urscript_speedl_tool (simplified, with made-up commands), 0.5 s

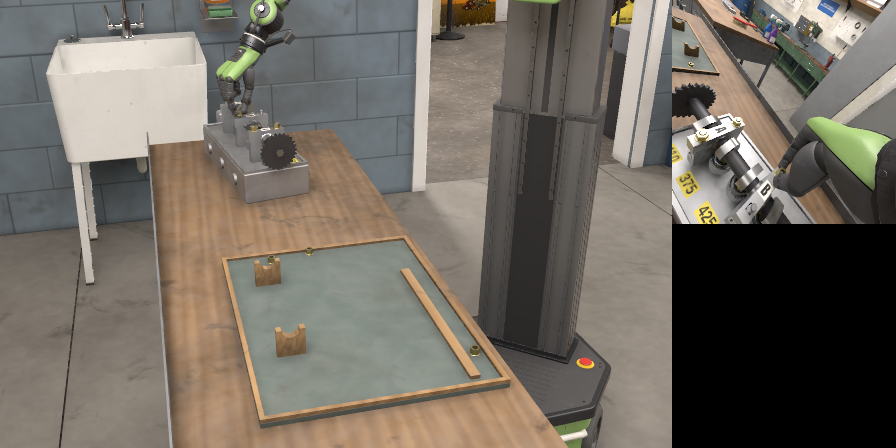R -230 542 1764, 0 100 -1, -73 -1 -68, 1, tips 15 36 124, 16 59 126, 7 45 63, -11 43 56. Base. Camera 1562, -1 43 90, 100 1 0

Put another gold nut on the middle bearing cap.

speedl(in_tool([0.000, 0.000, 0.000, 0.00, 0.00, 0.00]), a=5)
rq_move(248)
set_thumb([-0.024, -0.011, 0.004])
set_index([0.019, 0.014, 0.004])
set_middle([0.000, -0.002, 0.007])
set_ring([0.000, -0.002, 0.006])
set_base([0.000, 0.000, 0.000])
